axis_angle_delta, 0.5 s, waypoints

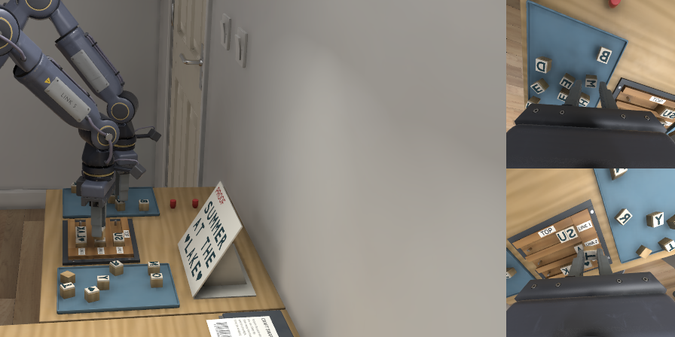R 447 30 70, 0 0 -100, -13 -99 0, 23. L 468 285 49, -1 0 -100, 40 -92 0, 33. Base. Camera 644 -1494 796, 8 93 -35, 100 -6 8

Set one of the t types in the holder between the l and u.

right position: -0.3 4.1 -0.4; rotation: 0.01 0.00 -1.00 59.7; gripper: 0.0
left position: 0.0 -0.1 0.0; rotation: 0.78 -0.37 -0.50 0.4
base: 0.1 0.0 0.0
